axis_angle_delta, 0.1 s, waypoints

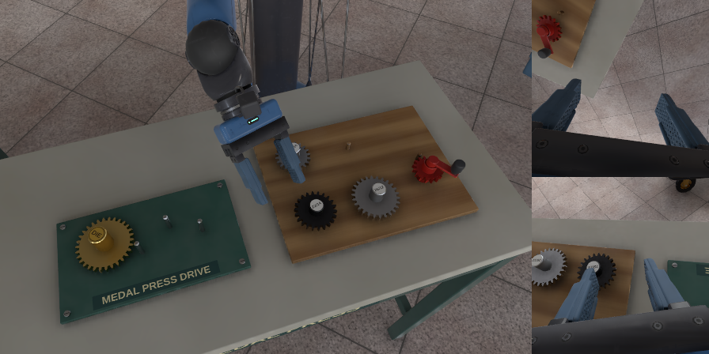R 614 -266 105, 75 18 -64, 24 -97 0, 58. L 606 179 216, 14 -1 -99, -25 97 -5, 94. Camera 908 -384 637, -50 17 -85, 33 94 -1

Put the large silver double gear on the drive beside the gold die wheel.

right position: 0.7 5.2 0.1; rotation: 0.07 -0.12 0.99 5.0
left position: 0.0 0.0 0.0; rotation: 0.01 0.48 -0.88 0.5
